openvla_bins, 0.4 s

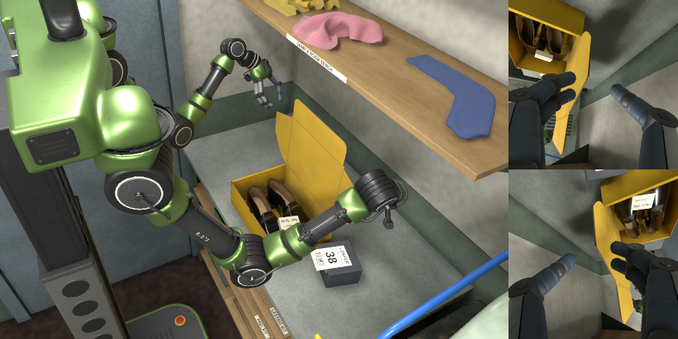R 317 81 1101, -9 18 98, -99 6 -10, 42, tips 0 -30 145, 12 29 146, -12 29 146. L 72 -251 1464, 43 88 22, 69 -47 55, 42, tips 0 30 146, 12 -29 146, -12 -29 146. Base. Camera 1975, 2 -74 -67

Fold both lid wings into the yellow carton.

124 131 145 128 128 128 62 128 133 128 128 124 128 128 125 128 132 145 130 128 128 128 62 128 123 128 128 132 128 128 131 128 128 128 128
